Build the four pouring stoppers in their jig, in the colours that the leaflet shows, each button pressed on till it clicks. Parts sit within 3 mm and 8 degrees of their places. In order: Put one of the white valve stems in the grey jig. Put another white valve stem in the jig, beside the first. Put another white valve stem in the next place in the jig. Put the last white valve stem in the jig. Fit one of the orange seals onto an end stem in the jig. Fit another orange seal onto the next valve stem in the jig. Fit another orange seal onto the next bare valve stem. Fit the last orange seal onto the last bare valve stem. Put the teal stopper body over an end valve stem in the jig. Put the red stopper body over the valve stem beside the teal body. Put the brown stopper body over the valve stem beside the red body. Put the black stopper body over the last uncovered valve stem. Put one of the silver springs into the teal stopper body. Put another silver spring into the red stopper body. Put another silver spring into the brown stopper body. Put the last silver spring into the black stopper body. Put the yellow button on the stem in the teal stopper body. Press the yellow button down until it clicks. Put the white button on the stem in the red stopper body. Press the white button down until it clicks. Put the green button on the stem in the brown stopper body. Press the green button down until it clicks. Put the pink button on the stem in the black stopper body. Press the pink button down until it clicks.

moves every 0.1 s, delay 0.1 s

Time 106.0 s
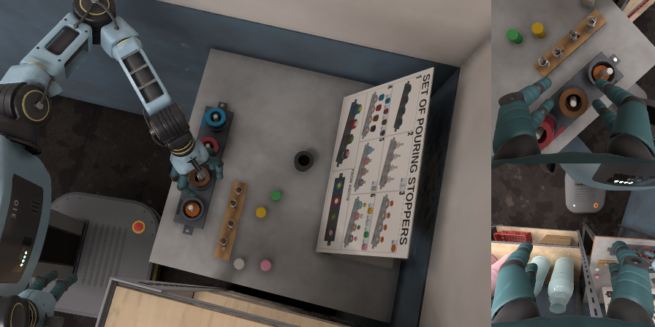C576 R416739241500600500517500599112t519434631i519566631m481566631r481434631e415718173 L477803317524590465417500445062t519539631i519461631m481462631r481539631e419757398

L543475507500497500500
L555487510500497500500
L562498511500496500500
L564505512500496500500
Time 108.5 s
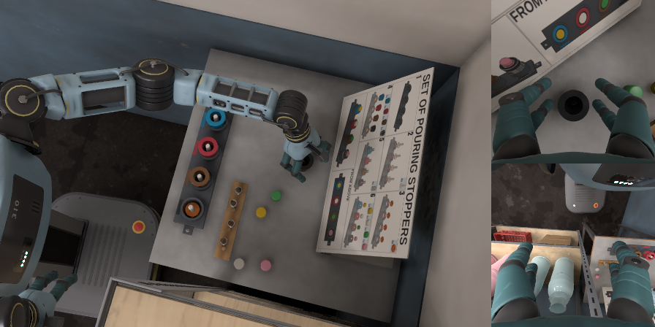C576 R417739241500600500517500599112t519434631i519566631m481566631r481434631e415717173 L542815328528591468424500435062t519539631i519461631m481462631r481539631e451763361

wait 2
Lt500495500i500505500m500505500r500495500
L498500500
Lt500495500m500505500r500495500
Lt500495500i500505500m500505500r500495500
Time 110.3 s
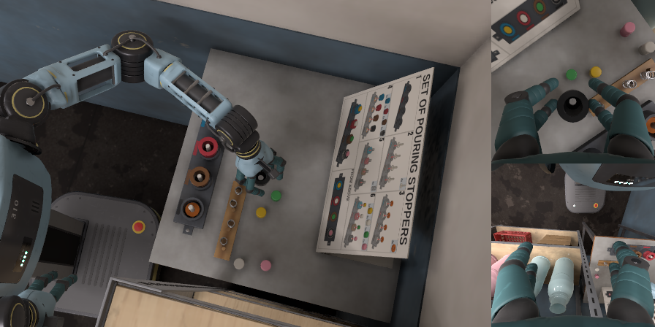C576 R416739241500600500517500599112t519434631i519566631m481566631r481434631e415718173 L511802315529590469425501434042t519530631i519471631m481469631r481532632e437767380

L437482471m500504500r500496499
L438483471r500496499
L438486472m500505500
L441491473r500495499
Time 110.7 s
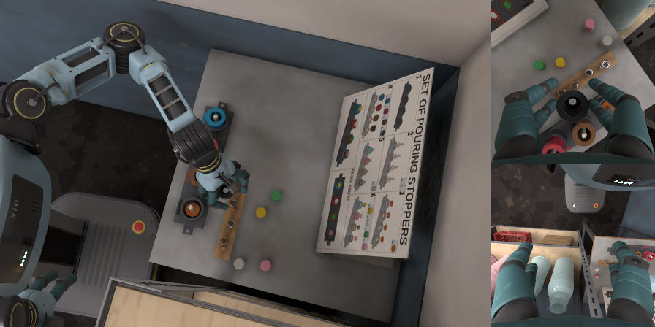C576 R416739241500600500517500599112t519434631i519566631m481566631r481434631e415718173 L487795304529590468425501434042t519530631i519471631m481468632r481531631e433766385

L453499479m500505499
L467507485m500506499r500495500
L481510492
L491509496r500494500
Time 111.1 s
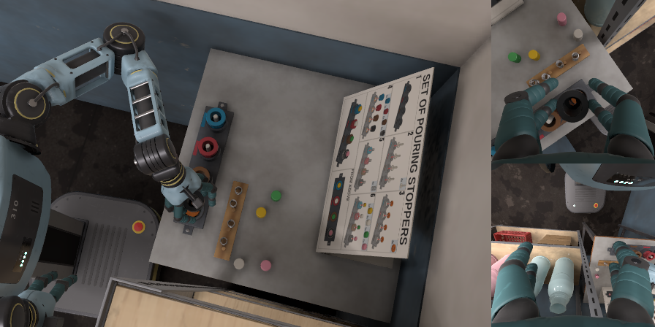C576 R416739241500600500517500599112t519434631i519566631m481566631r481434631e415718173 L472795298528590468425501434042t519530631i519471631m481469632r481531631e433768384

L497505499m500506499
Lr500494499
Lm500507499
L499500500r500493498
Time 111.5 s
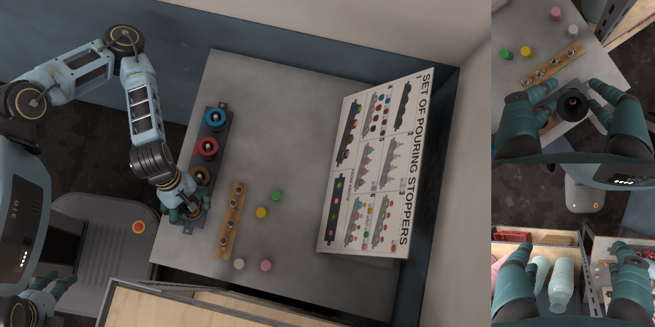C576 R417739241500600500517500599112t519434631i519566631m481566631r481434631e415718173 L471797297528591468425500434042t519530631i519471631m481469632r481531632e432768384

Lm500507498
L499501500
L499504501m500508498r500493499
L499508501
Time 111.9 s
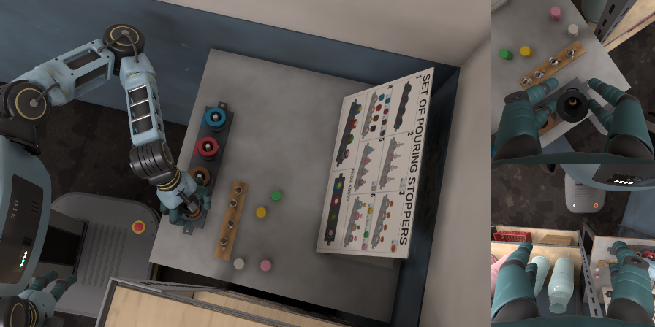C576 R416739241500600500517500599112t519434631i519566631m481566631r481434631e415718173 L471797297528591468424500434042t519530631i519471631m481469631r481531631e432768384

L499512501
L499514500r500492499
L499518500m500508499
L498521500
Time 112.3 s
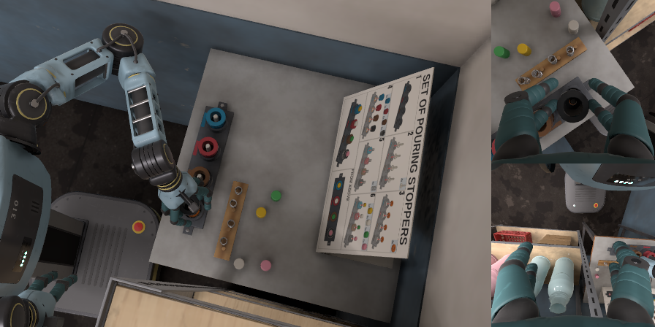C576 R416739241500600500517500599112t519434631i519566631m481566631r481434631e415718173 L471802297528591468425500434042t519530631i519471631m481470631r481531631e431770385

L498520500
L499515500m500509499r500491499
L499509500
hold
